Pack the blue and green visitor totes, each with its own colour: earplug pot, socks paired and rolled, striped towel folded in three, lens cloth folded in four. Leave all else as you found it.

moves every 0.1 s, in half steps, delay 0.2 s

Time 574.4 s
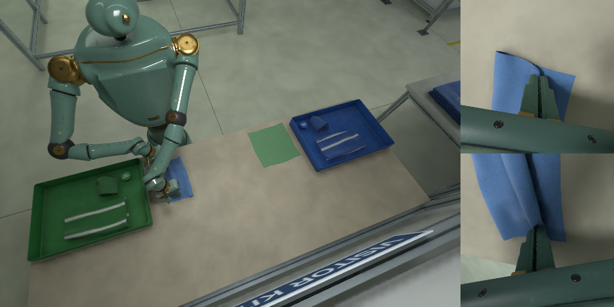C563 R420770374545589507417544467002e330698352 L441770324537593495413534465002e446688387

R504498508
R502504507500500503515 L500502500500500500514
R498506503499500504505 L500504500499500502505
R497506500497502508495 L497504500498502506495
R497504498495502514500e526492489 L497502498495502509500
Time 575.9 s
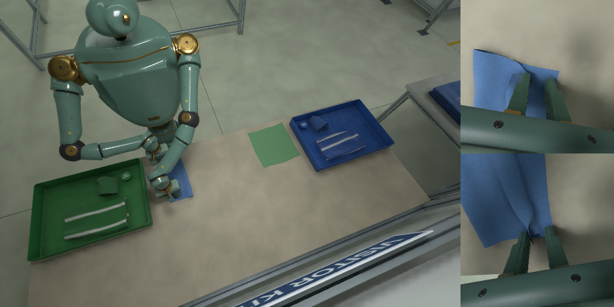C563 R416771373516599496407513466023e344695349 L435771322516598487407511465021e459686385

R480482493497500513500 L478482493497502510500
R490470497 L487470497501500506500
R496460499 L496460499502500504500
R499460502502500501500 L500460500503500502500
R500466500 L499466502504500501500
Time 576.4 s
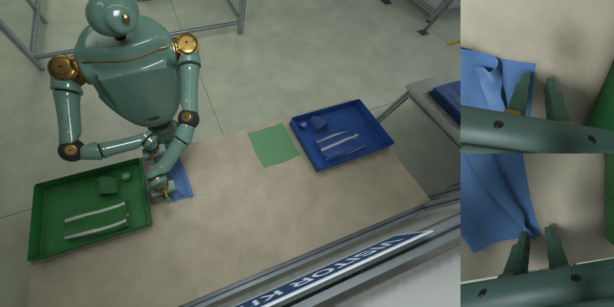C563 R411768371504600492406501466023e346691347 L429768320506599485406501466021e460685385

R500480500502500501500 L500480500
R500492500 L500492500502500501500
hold
hold
hold
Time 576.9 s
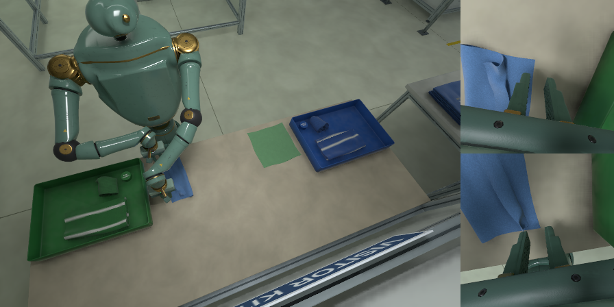C563 R410761371503600493406500466023e346687345 L429761319505599487406500466021e463681384

R500498500 L499498502
Re503504492 Le512502494
Re505510486 L500498500e521508489
R499498502e505514484 Le527512488
Re505514484 Le524512488
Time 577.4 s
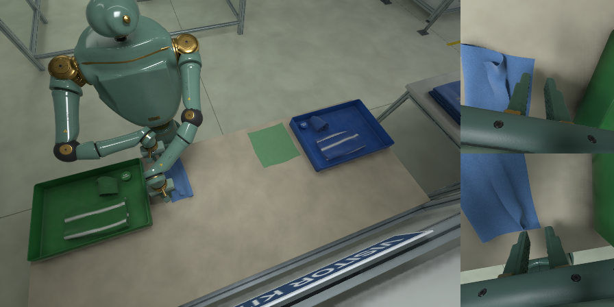C563 R410761371503600494406500466023e346687344 L429761320505599487406500466021e464681383

R500498500e505514484 Le524514488
Re508514483 Le521516489
R500500500e507512485 Le519514489
Re506510489 Le513512493
R499502502 L499500502
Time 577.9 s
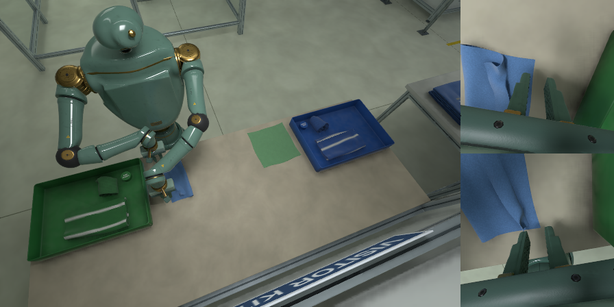C563 R410761371503600493406501466023e347691340 L429761319505599487406500466021e471685380

hold
R500500503
hold
hold
R500500500
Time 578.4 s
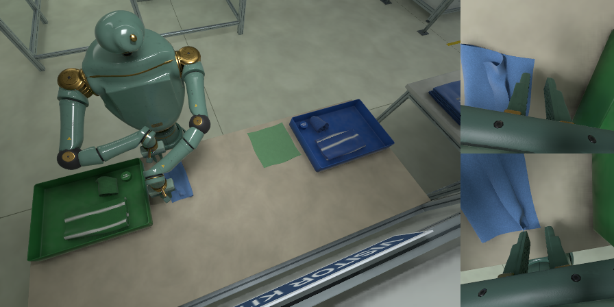C563 R410761371503600493406500466023e348692338 L429761319505599487406500466021e472686379

R503500500500500500506 L503500502500500500507
R516504495 L520504510504500501500
R530508490500500500509 L537508518508500503509
R544512486497500500500 L552512525512500504500
R549514485497500500507 L558512529514500505507
R548514484 L556514528514500505500
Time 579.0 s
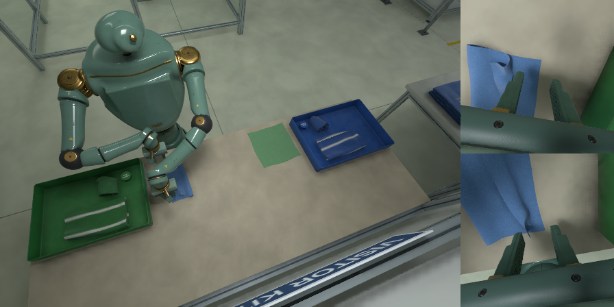C563 R414762370503600494406500466038e350693339 L432762321504599489406500466038e476687380

R541516486498500499500 L549516525512500504500
R523520493 L528520516
R508524499 L511524509
R500526500 L500526503
R500526500 L500526500500500500500
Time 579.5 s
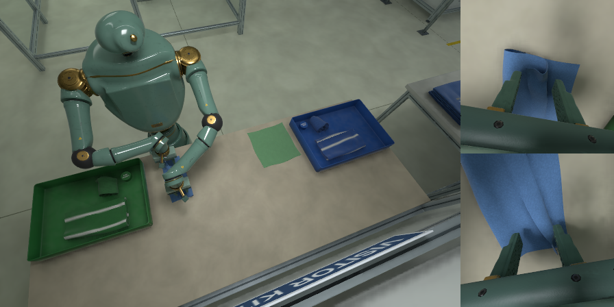C563 R424766366502600492406499466045e359695341 L445766327500600499406500466045e485689384

R500522500 L500522500
R500516500 L498516499
R496508499 L496508499500500500500
R491502498 L490502497
R485500496 L484498495
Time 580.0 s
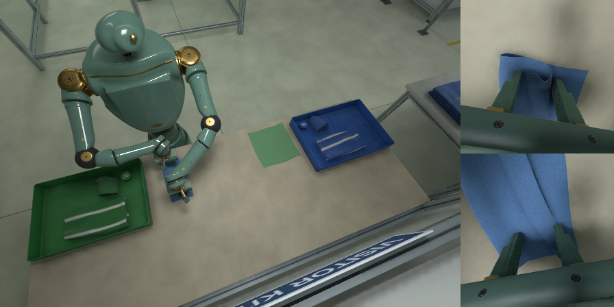C563 R425772366503600492406500466045e359699343 L445772327500600500406500466045e483693385

R482500497 L479498491
R481500495 L476500492
R482498494 L476500492
R482498494 L476500492
R481500495 L475498491
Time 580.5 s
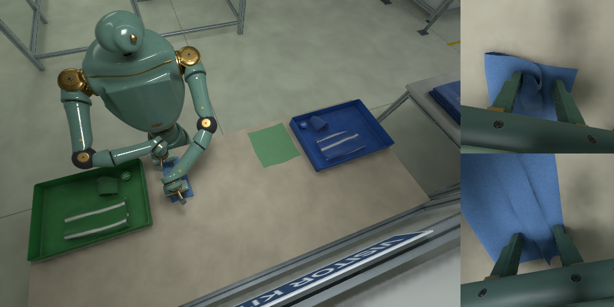C563 R421773365503600492406500466045e355699342 L441773326500600500406500466045e478694383

R479500494 L475498491
R481500495 L475498491
R481498495 L476500492
R481500495 L476498492
R480500493 L476498492
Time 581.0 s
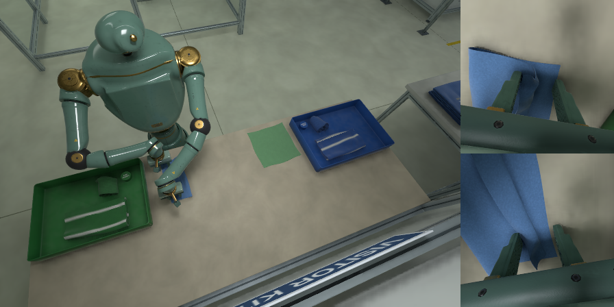C563 R416773363503600492406500466045e350699341 L434773323500600500406500466045e471694382

R480500493 L476498492
R481498495 L476500492
R481498495 L477500490
R484500495 L479500491
R488500496 L482500494
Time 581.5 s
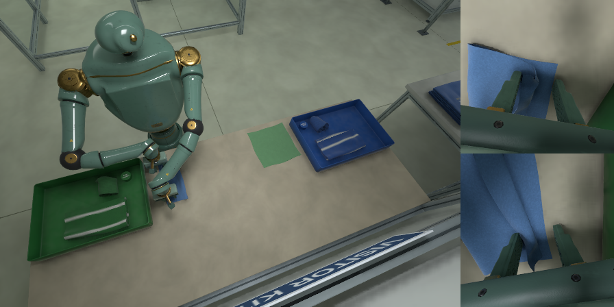C563 R411773361503600492406500466045e345698341 L428773321500600500406500466045e463695380

R493500500
L497498500
hold
hold
hold
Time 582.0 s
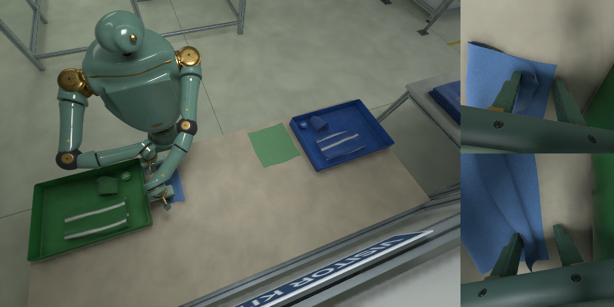C563 R408773361503600492406500466045e342698340 L425773319500600500406500466045e457695380

hold
L500500500
L501500498
hold
hold
R500498500 L500496503
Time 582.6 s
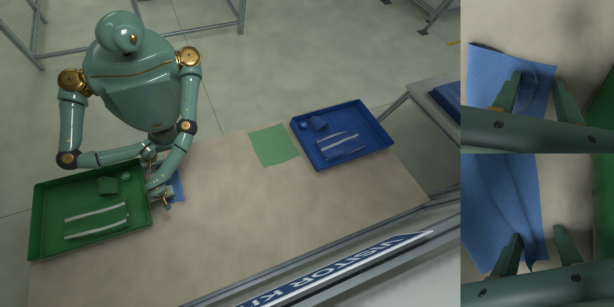C563 R408773361503600492406500466045e342698340 L425773319500600500406500466045e457695380

R502488501 L503488502
R503478502 L506478502
R508468503502500501500 L508468503e532480492
R510464503502500501493 L511462506500500500493
R518470506502500501500 L517468508
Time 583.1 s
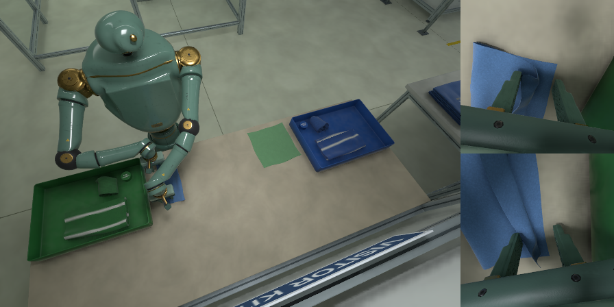C563 R409770361503600492406500466045e342697340 L426770319500600500406500466045e460694380

R523480510502500501493 L521478511502500501493
R529492512 L531492516
R533496513500500500493 L535498517500500500493
R536500512 L537502518
R535500514500500500493 L535502520500500500493
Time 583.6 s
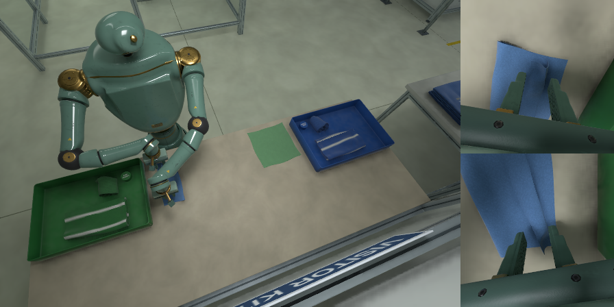C563 R414765363502600493406499466025e348693338 L432764322500600500406500466025e470690379

R529502512 L531500516
R521500509501500498493 L523500513501500498493
R511500506
R503500502500500500496 L503500502500500500496
hold
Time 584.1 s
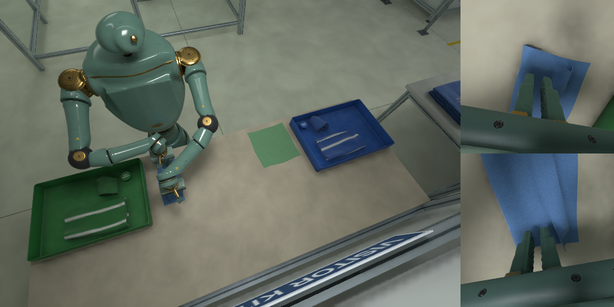C563 R422765365502600494406500466011e356694340 L439765326500600500406500466011e480690382

R500498500500500500497 L500500503500500500497
hold
R500500500
R497506500 L498504499
R496512499 L497510498
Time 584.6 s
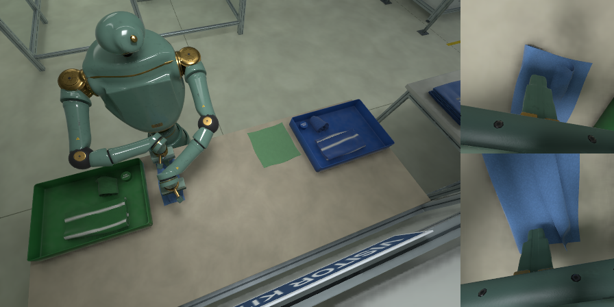C563 R422765366502600494406500466000e357694340 L439765326500600500406500466000e481690382

R494516498 L496516499
R493518500 L496518499
R493518500 L494518498
R493518500 L494518498
R493518500 L496518499
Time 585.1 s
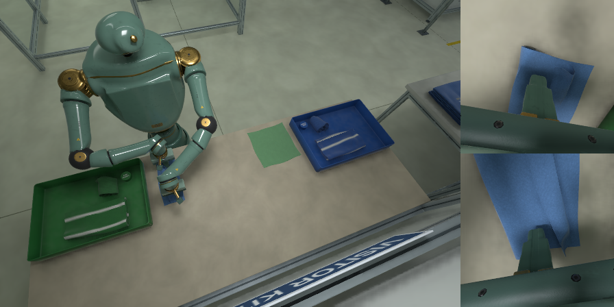C563 R421769365502600494406500466000e356696340 L438769326500600500406500466000e479692382

R494518498498500499507 L496518499500500500507
R496514499 L496514499
R496510499500500500510 L494510498500500500505
R494506498 L494506498499500502500
R493502500499500502504 L494502498499500502506
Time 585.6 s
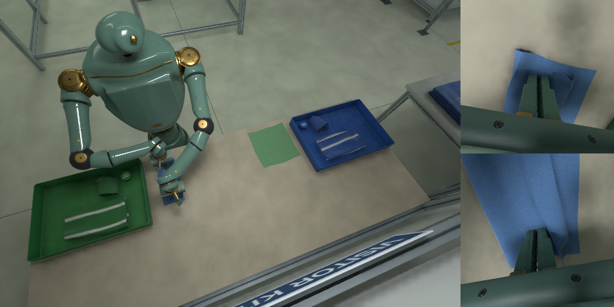C563 R419773365502600493406500466010e354699341 L437773325500600500406500466008e476694382

R493502500 L496500499
R494502498499500502504 L496500499500500500504
R494502498 L494500498
R494502498500500503504 L494500498499500502504
R494502498 L496500499
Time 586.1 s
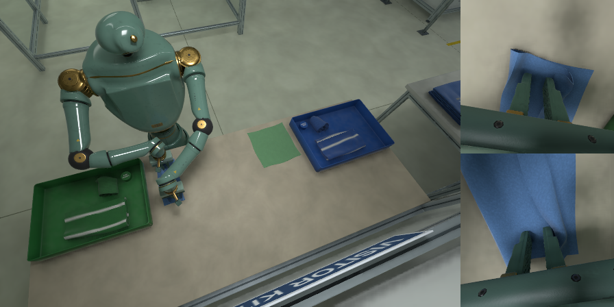C563 R418773364502600493406499466018e353699341 L436773324500600500406499466018e474695382

R496502499 L497500500
hold
R497502500
hold
hold
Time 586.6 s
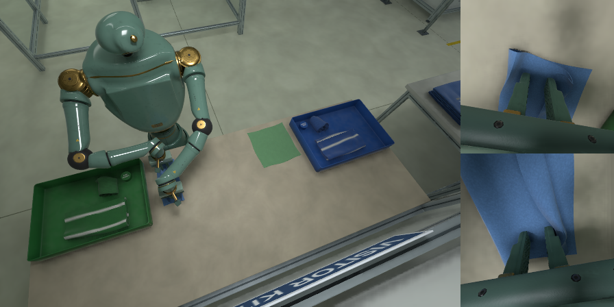C563 R417773364501600493406499466022e353699341 L435773324499600499406499466022e474695382

R496502499499500502505 L496500499502500501506
R494502498500500500509 L494500498502500501512
R494502498500500500500 L494502498500500500500
R496502499500500500504 L494502498500500500505
R494502498 L491502498
R493504500499500502505 L491502498500500500506
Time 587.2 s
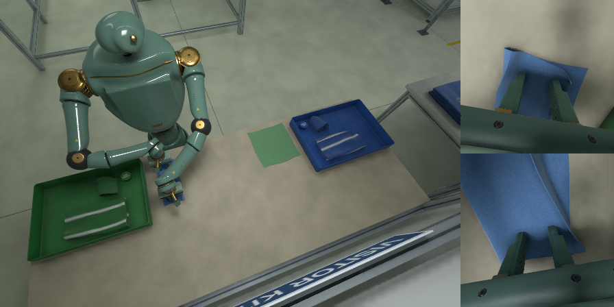C563 R416773363501600493406499466031e352698341 L434773324499600500406499466034e472695382

R493504500 L492502497
R494504498499500502504 L494502498499500502506
R492504497 L494502498
R494504498500500500505 L493502500500500500505
R493504500 L491502498
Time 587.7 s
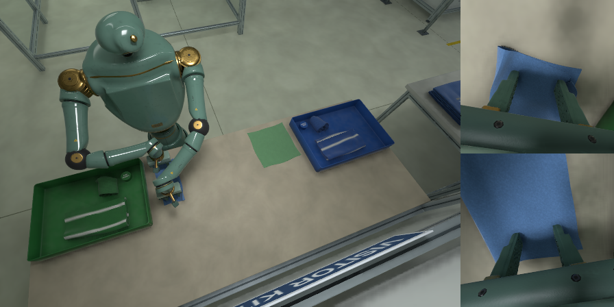C563 R415773363501600493406499466044e350698341 L432773323499600500406499466051e470695381

R491504498499500502504 L491502498500500500506
L494502498
R494504498499500502504 L494502498499500502506
R492504497 L491502498
R492504497 L491502498
